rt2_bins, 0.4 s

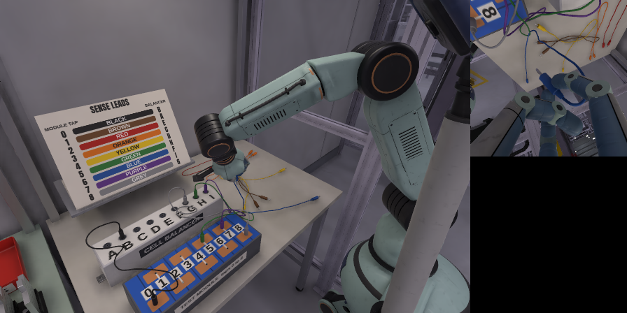R 395 232 277, 25 -52 -82, 62 -56 55, 20, tips 0 28 100, 13 6 145, -11 5 145. Base. Camera -48 664 742, 60 -59 -54, -68 -73 3

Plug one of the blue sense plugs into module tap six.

0 87 190 83 137 96 77 247 128 128 128 128 128 128 128 128 128 128 128 128
